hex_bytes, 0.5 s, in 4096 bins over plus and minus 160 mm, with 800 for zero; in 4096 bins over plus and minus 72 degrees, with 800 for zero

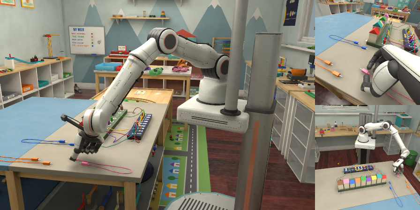R -355 551 1065, -47 88 2, 4 0 100, 9, tips 24 45 155, 25 88 157, 8 61 105, -14 57 94, -30 55 84. Base. Camera 1338, 0 28 96, 100 -2 0

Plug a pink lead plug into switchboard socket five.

82887E84B7DA80E836F207FF80D8008027F3803800800800800800800800800800800800800
